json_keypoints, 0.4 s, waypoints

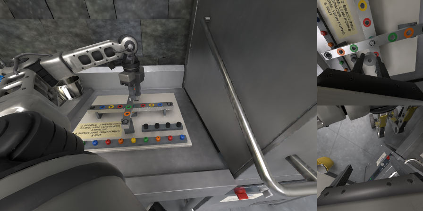R 210 -280 297, 0 0 -100, 0 100 0, 110. L 361 410 149, 0 0 -100, 96 26 0, 33. Base. Head 40 38. Camera 106 56 418, 60 51 -62, 64 -77 0
{"right": {"points": [209.9, -280.1, 417.3, 210.0, -345.0, 297.3, 210.0, -215.0, 297.3]}, "left": {"points": [360.8, 410.6, 268.9, 386.3, 417.3, 149.0, 335.6, 403.4, 148.9]}, "base": [0.0, 0.0, 0.000], "head": [0.699, 0.665]}

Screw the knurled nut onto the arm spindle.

{"right": {"points": [209.9, -280.2, 417.3, 210.0, -345.1, 297.2, 210.0, -215.1, 297.3]}, "left": {"points": [351.5, 439.0, 281.9, 370.1, 449.9, 162.0, 333.9, 427.4, 161.9]}, "head": [0.697, 0.664]}
